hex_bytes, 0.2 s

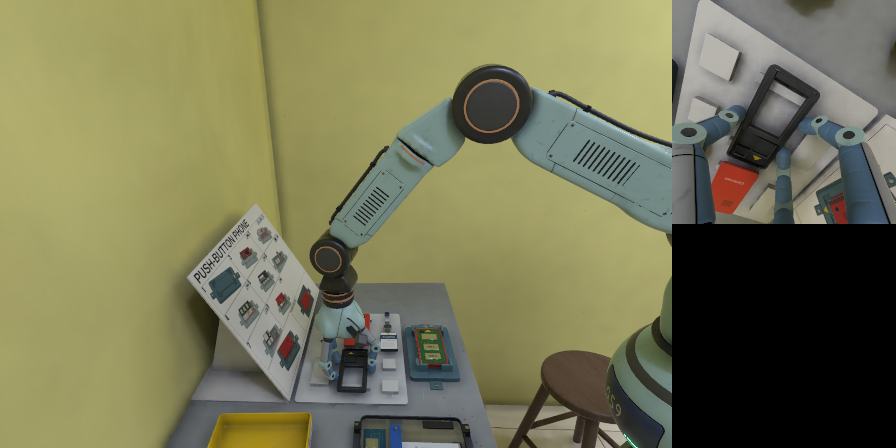R -17 549 684, 1 100 0, -100 1 10, 57, tips 0 -56 147, 23 14 146, -24 13 147. Base. Camera 573, -2 34 94, 100 6 0

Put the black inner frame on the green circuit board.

800800800800800800B538008297FC800800800800800800800800800
